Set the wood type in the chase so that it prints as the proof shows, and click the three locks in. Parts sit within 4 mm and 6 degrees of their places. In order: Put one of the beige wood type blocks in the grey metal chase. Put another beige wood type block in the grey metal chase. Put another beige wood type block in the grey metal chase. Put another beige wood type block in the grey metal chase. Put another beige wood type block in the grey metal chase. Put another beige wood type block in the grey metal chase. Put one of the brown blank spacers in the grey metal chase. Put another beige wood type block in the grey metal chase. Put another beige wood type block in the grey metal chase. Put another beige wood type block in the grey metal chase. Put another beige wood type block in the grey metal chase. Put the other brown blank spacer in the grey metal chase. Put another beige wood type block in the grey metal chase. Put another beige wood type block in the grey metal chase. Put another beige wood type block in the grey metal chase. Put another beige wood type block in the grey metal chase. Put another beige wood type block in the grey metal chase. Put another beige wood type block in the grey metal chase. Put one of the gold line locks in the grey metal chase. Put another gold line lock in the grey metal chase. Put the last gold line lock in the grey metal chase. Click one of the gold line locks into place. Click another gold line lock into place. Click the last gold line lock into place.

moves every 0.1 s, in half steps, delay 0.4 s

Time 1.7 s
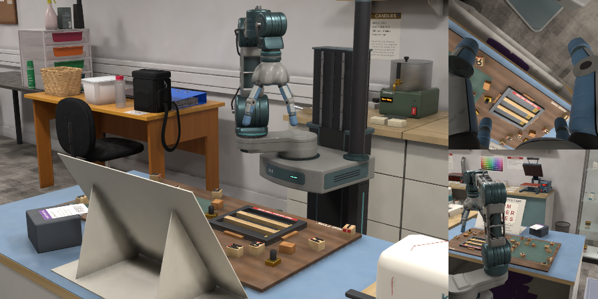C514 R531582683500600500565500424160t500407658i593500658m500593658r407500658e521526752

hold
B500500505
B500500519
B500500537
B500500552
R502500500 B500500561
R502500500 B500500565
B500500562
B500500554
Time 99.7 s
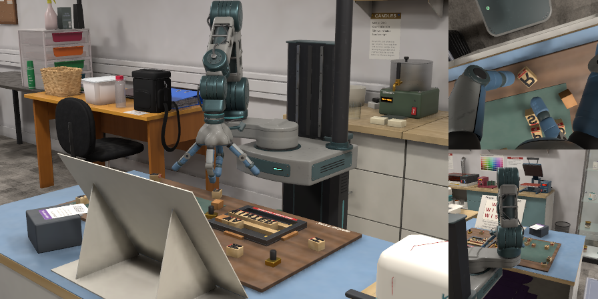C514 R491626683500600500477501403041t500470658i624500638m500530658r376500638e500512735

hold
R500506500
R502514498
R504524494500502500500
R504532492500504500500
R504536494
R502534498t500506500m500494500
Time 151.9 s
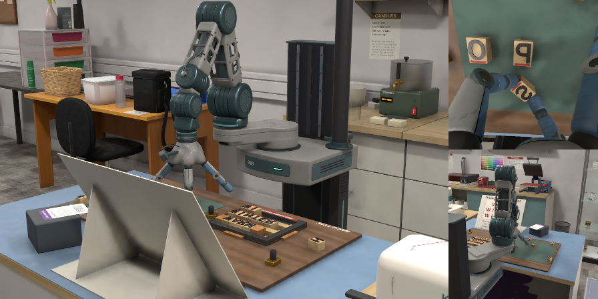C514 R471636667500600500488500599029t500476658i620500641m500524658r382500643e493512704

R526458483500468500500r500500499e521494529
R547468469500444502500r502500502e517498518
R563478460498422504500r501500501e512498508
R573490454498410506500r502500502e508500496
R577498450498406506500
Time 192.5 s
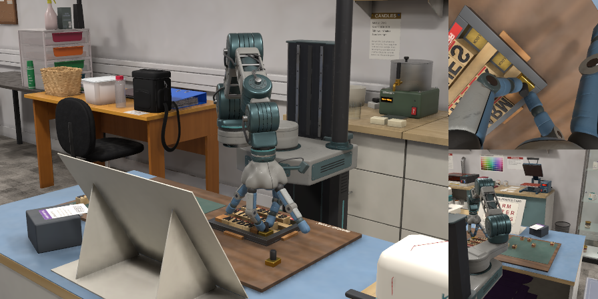C514 R523633598501600497433499426012t500485658i619500643m500516658r384500645e513533663

hold
hold
hold
hold
hold
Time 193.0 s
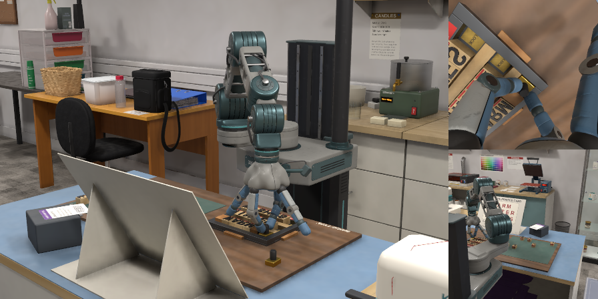C514 R523634599499600494432495426012t500485658i619500643m500516658r384500645e514532664

R502498500
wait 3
R500502502t500501500m500498499
Rt500501500m500501500
R500500500t500498500m500502500
R500498500t500495500m500504500
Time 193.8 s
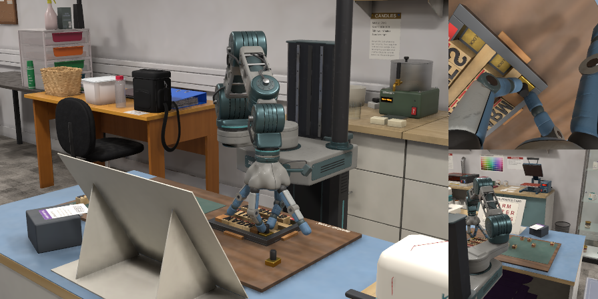C514 R524633599499600494433495426012t500485658i619500643m500516658r384500645e514532664

R500494500t500493500i501500499m500505500r498500498
R500492500t500495500i503500497r495500496
R500488500t500498500i504500496m500502500r494500495
R498482502t500498500m500502500r495500496
R488476506500494500500t500499500i503500497r496500497
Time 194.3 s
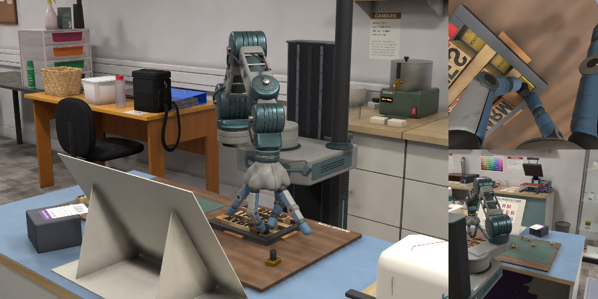C514 R524633599499600494433495426020t500480658i619500643m500519658r384500645e514532664

R470474511502484502500
R439478524502468502500
R411486536504452502500
R389492545504440500500
R381498549504434500500e437498542
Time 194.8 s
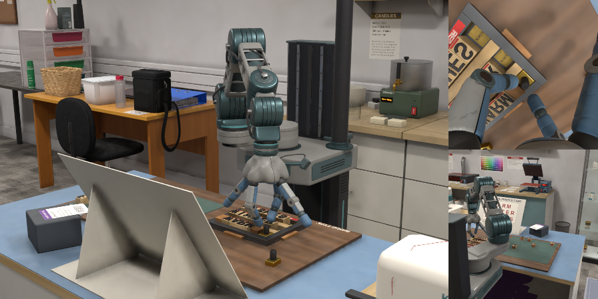C514 R521628600499600495437495423027t500477658i623500639m500523658r377500639e512530667

R377500551504432502500
R377500551504432502500
R383500547504436500500
R393500543504442500500
R419500534504456502500
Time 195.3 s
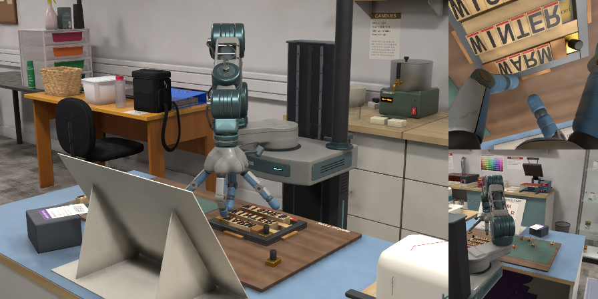C514 R493626612500600497485497401027t500477658i624500638m500523658r376500638e498528677

R451500521502472502500
R480500507502486502500
hold
R500500500500500500500
hold
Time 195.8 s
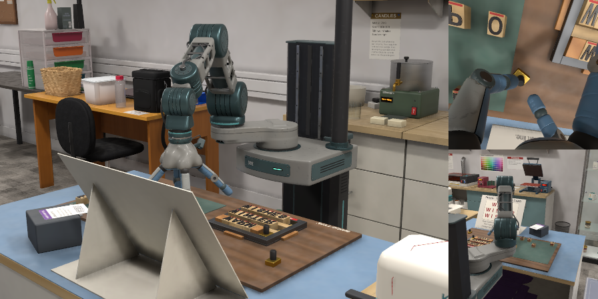C514 R469626622500600500531500405027t500477658i624500638m500523658r376500638e487528683

hold
R502504498
R502510498
R504518496
R506526496500498500500
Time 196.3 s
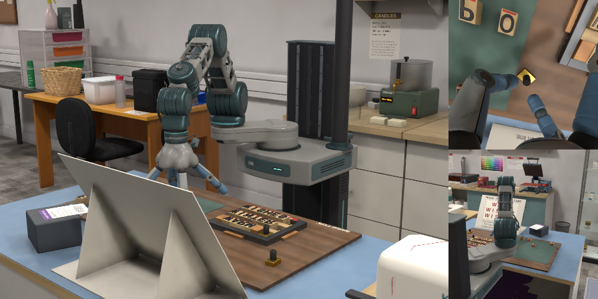C514 R468626622500600500533500405027t500477658i624500638m500523658r376500638e487528683

R506532496
R504530498t500506500m500494500
R500522500
R500514502t500506500m500494500
R500506500t500506499m500494499
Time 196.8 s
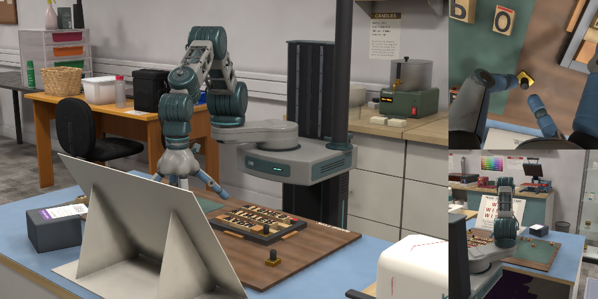C514 R469632621500600500533500406027t500477658i624500638m500523658r376500638e487530681

R500502500t500506500m500494500
Rt500502499m500498499
Rt500502499i498500502m500496498r501500501
Rt500502498i495500504m500496497r502500502
Ri494500505r503500503
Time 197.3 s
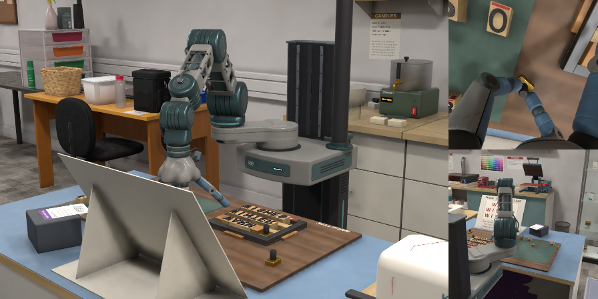C514 R469635621500600500533500406012t500485658i624500638m500516658r376500638e486531680

R500498500i495500504
R500490500
R500480500t500502499i498500502r502500501
R500466500
R504454498500502500500
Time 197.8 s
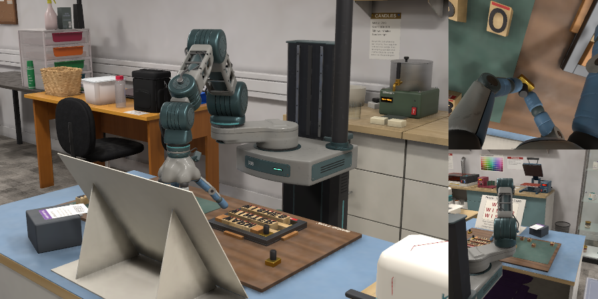C514 R469635621500600500533500406012t500485658i619500642m500516658r379500641e486531680

R520450495502510500500i499500501r503500503
R542452491502520498500
R577462482504536496500e528492497
R605474475506552496500r501500500
R621488471508560496500i501500499r498500498
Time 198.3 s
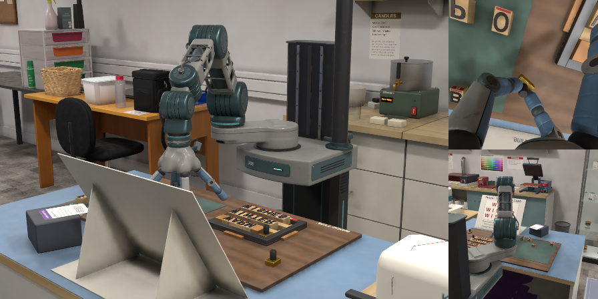C514 R471626621500600500530500405012t500485658i617500644m500516658r381500642e488528682

R627496469508562496500
R629500472508562496500
R627500473508562496500i499500501
R625506473508560498500
R617512473508558498500
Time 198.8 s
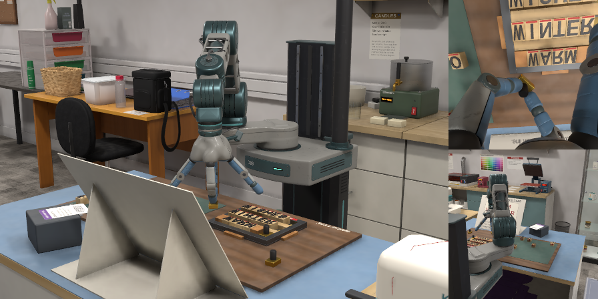C514 R498620614504600504485505401012t500485658i617500644m500516658r382500643e499526677

R593520479506546498500i502500499
R562524484504532498500i503500497
R530524493502516498500
R510518498
R500510500
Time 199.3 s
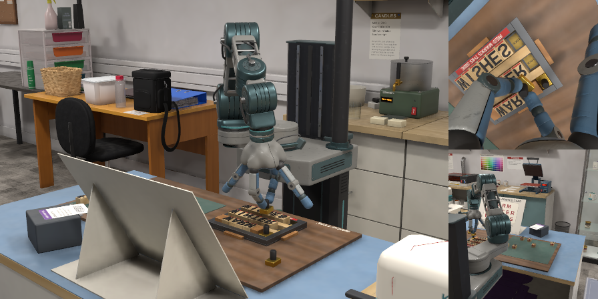C514 R529622607508599508438512422012t500485658i617500645m500516658r381500643e512527666

hold
hold
hold
R498510500502502496500
R498518500504504494500
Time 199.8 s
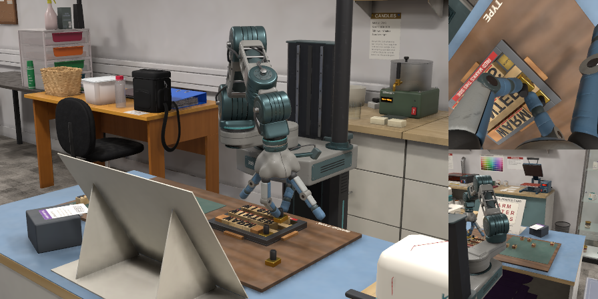C514 R533626606509599509433513427012t500485658i619500642m500516658r381500643e514529663

R494518502
R492512506
R494510506
R498510502
R500508500
R500504500
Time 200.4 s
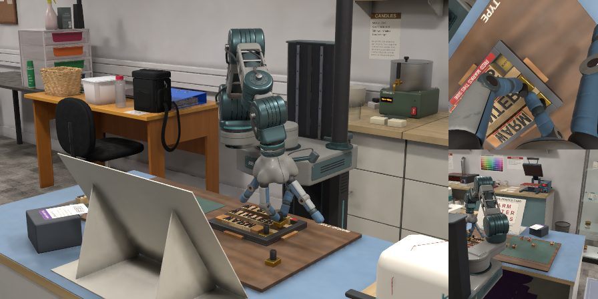C514 R532629607512599511432516428012t500485658i619500642m500516658r381500643e513531662

R498502500
R498502498498500502500
R500504500494500506500
R504504504490500510500
R506506506486500512500e515492524
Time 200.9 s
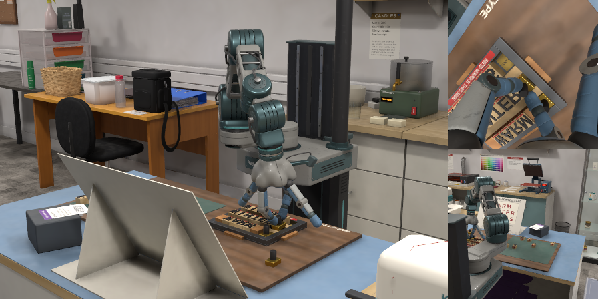C514 R531631607512599510432516428012t500485658i619500642m500516658r381500643e513531661

R504508506488500512500
R502506504492500508500
R502504500
hold
hold
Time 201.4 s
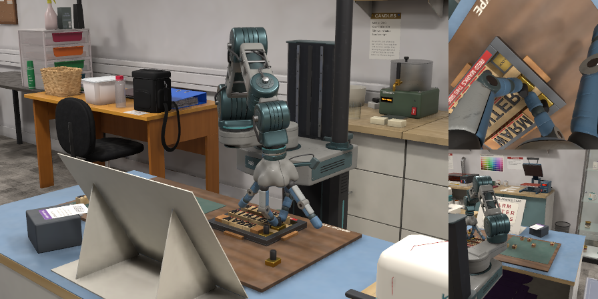C514 R532633607505600503432506427012t500485658i619500642m500516658r381500643e515530666

R500500500
hold
Rm500498499
Rt500501500m500499500
R500502500t500499500m500501500
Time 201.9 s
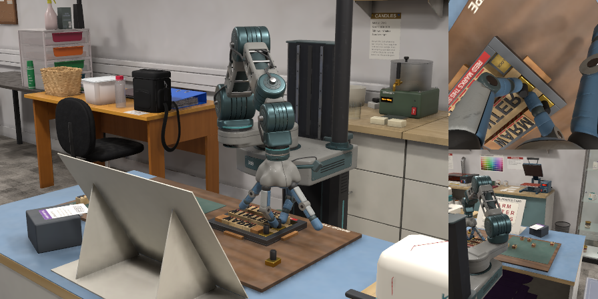C514 R532634608503600500431502427012t500485658i619500642m500516658r381500643e516529666

R500500500t500496500m500503500
Rt500494500m500505500
R498494500t500494500i502500498r498500498
R498492498t500497500i503500497r496500497
R498486498i504500497r496500496
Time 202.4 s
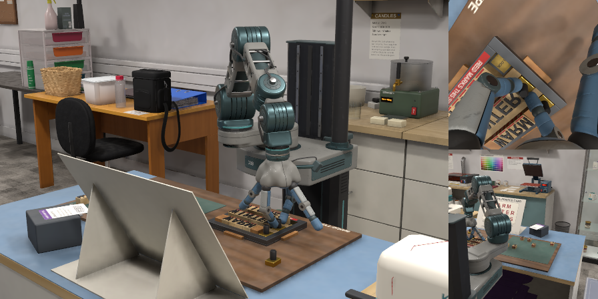C514 R532634608503600500431502427014t500484658i619500642m500517658r381500643e516529666

R500482498t500499500i503500497m500502500
R498476490r498500498
R497474476
R492478444500498502500i501500499r499500499
R486484412500494502500
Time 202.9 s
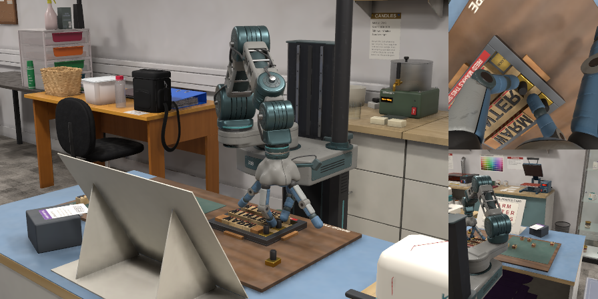C514 R532632607503600500431502427024t500478658i622500640m500521658r378500640e516528667

R485494388500492502500
R483498377500494502500
R483500379498494504500
R483502387498494504500
R488502418498496502500
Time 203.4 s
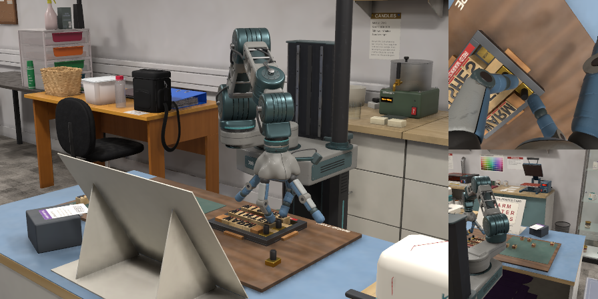C514 R529626593502600501434502425026t500477658i624500638m500523658r376500639e517534656

R493502448498498502500
R497500474
hold
hold
hold
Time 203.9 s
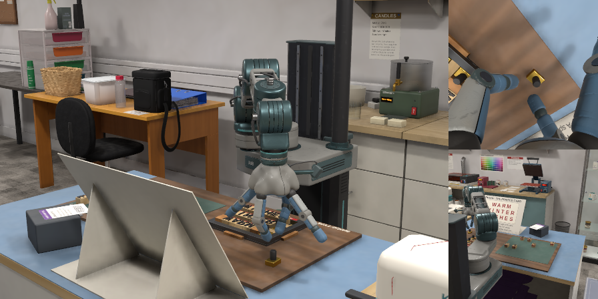C514 R525626566501600501437501422027t500477658i624500638m500523658r376500638e523552636

R500504500
R500510498
R498520496
R498526494
R500530494
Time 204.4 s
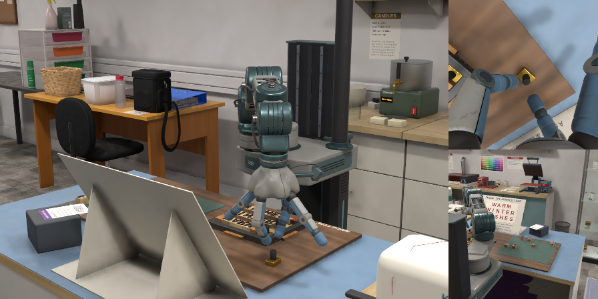C514 R525626564500600500437500422027t500477658i624500638m500523658r376500638e524553636

R500530498t500506500m500494500
R500522498
R498514500t500506500m500494500
R500506500t500506500m500494500
Rt500506500m500494500
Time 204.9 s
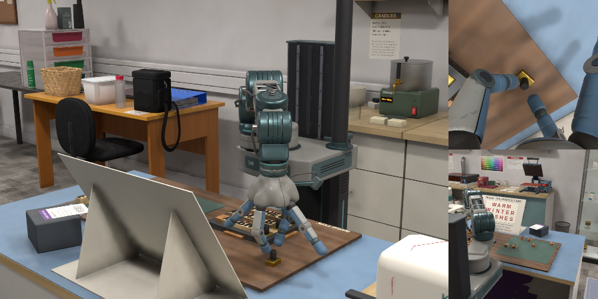C514 R525633563500600500437500422026t500478658i624500638m500523658r376500638e524557634

Rt500501499m500496499
Rt500502498i499500501m500495497r501500501
Ri498500502r502500502
Ri497500503m500496498r503500503
R500498500m500497498
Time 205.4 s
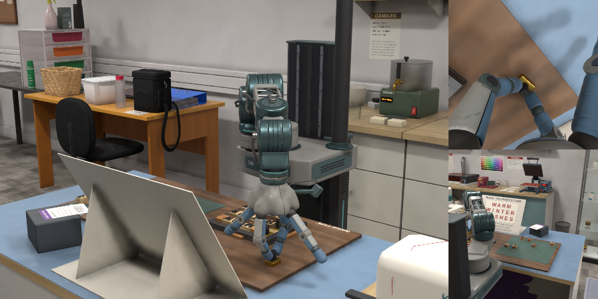C514 R525635563500600500437500422011t500485659i624500638m500516659r376500638e524557634

R500490500
R500480500
R500466502i499500501m500496498r501500501
R500454504e498484508
R506448518498500500500e491466522
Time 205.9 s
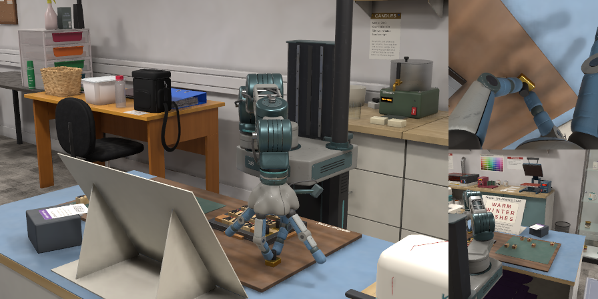C514 R525635563500600500437500422011t500485658i621500641m500515658r379500641e524557634

R511452538498502502500
R520462567494502504500
R528472591494504504500
R531484607492504504500
R533494611492504504500
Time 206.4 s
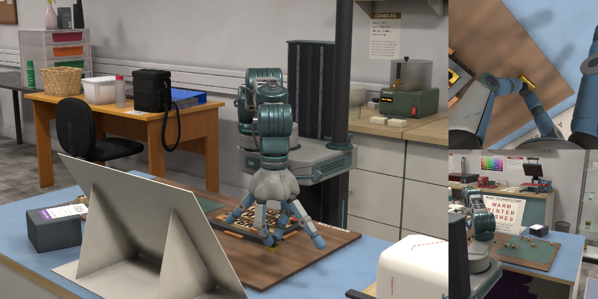C514 R526625565500600499437499422011t500485658i620500642m500515658r380500642e523549639

R535500613494504506500
R535500613494504506500
R533504611494502504500
R531510603494502504500
R524520581496504504500
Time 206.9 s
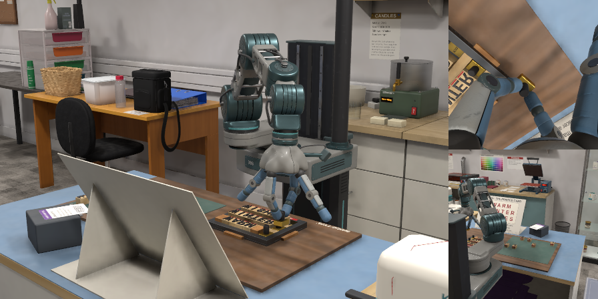C514 R533620590495599491435490425011t500485658i620500642m500515658r380500642e522529664

R517526554498502502500
R507526526
R502520510500500500500
R502510502
hold
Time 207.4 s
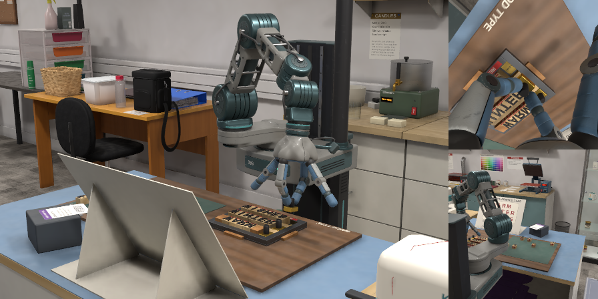C514 R541623615491598485433482428011t500485658i620500642m500515658r380500642e523521681

R500500500
hold
R500502498
R500508498502500498500
R500516500504500496500
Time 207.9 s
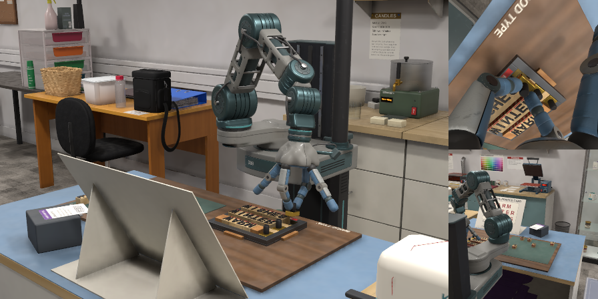C514 R542626617491598484433482428011t500485658i620500642m500515658r380500642e523521681

R496516504
R494512506e492508506
R496510506500498498500
R498508504
R500508500
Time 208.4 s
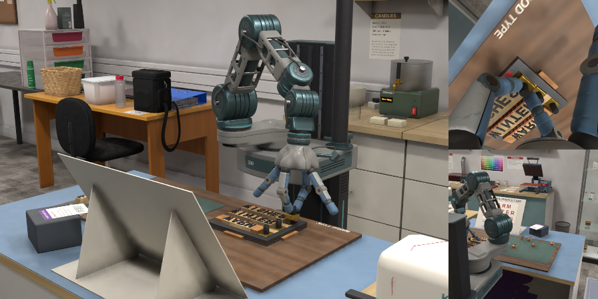C514 R541629617492599486433485428011t500485658i620500642m500515658r380500642e523522679

R500506500
R500504502
R502502502502500498500
R500502500508500494500
R496504496512500490500
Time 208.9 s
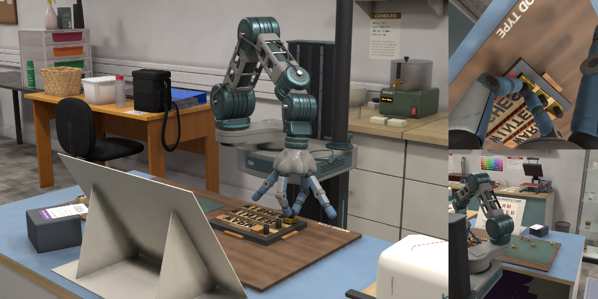C514 R541631618493599486433485427011t500485658i620500642m500515658r380500642e522524680

R496506494512500488500
R496508496512500488500
R496508498
R498506500
R500502500
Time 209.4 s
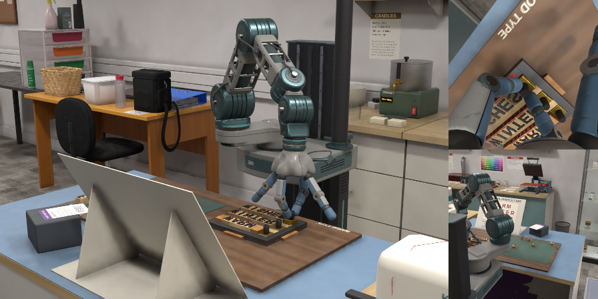C514 R541632618499600493433494426011t500485658i620500642m500515658r380500642e520525677

hold
hold
R500502500t500501499m500498499
Rt500501500m500501500
Rt500498500m500502500
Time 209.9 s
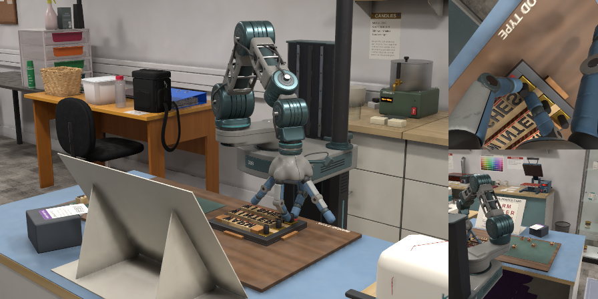C514 R540634618502600497432499426011t500485658i620500642m500515658r380500642e519526675

R500498502t500495500m500504500
R502494502t500493500i501500499m500505500r499500499
R502490502t500495500i503500498r497500498
R502482502t500498500i503500497r497500497
R500476500t500505500i503500497m500494500r496500497
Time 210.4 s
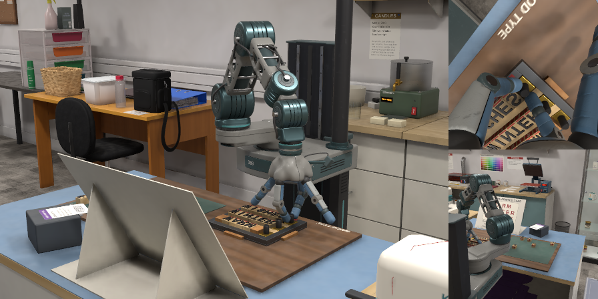C514 R541634618502600497432499426016t500483658i620500642m500518658r380500642e519526675

R500476500
R500480498502500500500t500505500
R498486498t500506500i501500499m500494500
R498492496504500502500t500505500m500494500
R498498498t500506500m500494500
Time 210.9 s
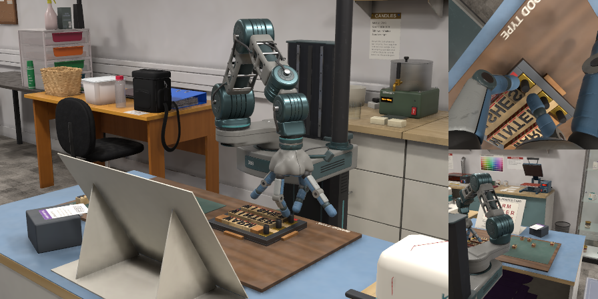C514 R541629618502600496432499426016t500482658i623500639m500517658r377500639e518524677

R500502496504500502500t500506499m500494499
R500506498t500506500m500495500
R500512498t500502499m500496498
R498518500t500505497i498500502m500490495r502500502
R498520500t500504498i495500504m500492497r505500504
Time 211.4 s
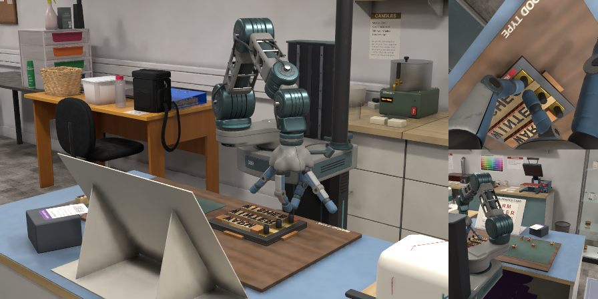C514 R540627617501600499432500426000t500490658i624500638m500509658r376500638e519524675

R498518500i495500505r505500505
R500516500t500505498i495500504m500492496r504500504
Rt500506497i495500504m500491495r505500504
R500516502r503500502
Rt500507496i495500504m500490494r502500502
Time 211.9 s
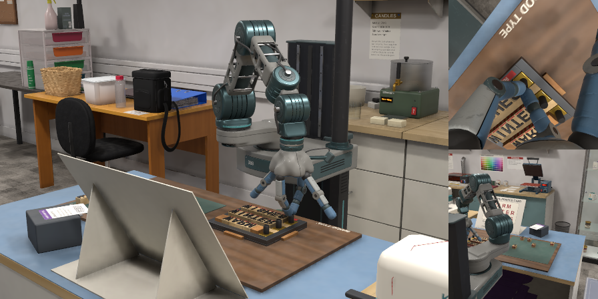C514 R540630617501600499432500426000t500492658i620500642m500506658r380500642e519525674

Rt500508496i494500504m500488494r504500503
R500514500m500487493r506500504
R500502500t500509495i496500503m500486492r505500503
R498492498t500510494i494500504m500485491r505500504
R490484490t500509495i494500504m500486492r507500504
